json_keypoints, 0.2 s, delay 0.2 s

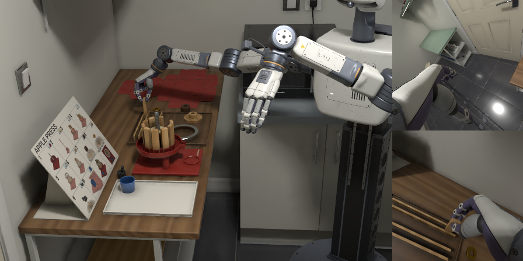R 153 -917 105, 23 14 -96, 51 -86 0, 6, tips 15 37 125, 24 57 126, 7 59 125, -10 41 58, -21 40 53. L 621 -71 417, 0 0 -100, -100 0 0, 96, tips 15 12 123, 21 -106 124, 4 -106 125, -13 -107 122, -28 -104 102. Base. Camera 1753 583 1059, -71 -54 -46, -59 81 -4
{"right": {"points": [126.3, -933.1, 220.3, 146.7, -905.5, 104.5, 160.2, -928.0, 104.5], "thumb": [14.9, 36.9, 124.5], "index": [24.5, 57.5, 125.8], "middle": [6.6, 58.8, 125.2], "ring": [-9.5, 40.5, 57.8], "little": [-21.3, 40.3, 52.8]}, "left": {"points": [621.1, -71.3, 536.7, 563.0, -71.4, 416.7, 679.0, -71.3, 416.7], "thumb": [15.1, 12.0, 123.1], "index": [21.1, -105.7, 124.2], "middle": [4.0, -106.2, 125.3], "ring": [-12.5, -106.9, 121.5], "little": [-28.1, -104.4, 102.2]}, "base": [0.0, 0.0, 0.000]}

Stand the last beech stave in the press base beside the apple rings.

{"right": {"points": [144.2, -911.0, 262.9, 164.0, -884.6, 147.1, 175.6, -900.9, 147.1], "thumb": [18.9, 62.9, 113.5], "index": [21.4, 43.8, 120.6], "middle": [5.6, 46.8, 119.6], "ring": [-10.0, 41.4, 56.5], "little": [-21.1, 40.6, 52.3]}, "left": {"points": [621.0, -71.2, 536.8, 563.0, -71.2, 416.8, 679.0, -71.2, 416.7]}, "base": [0.1, 0.0, 0.000]}
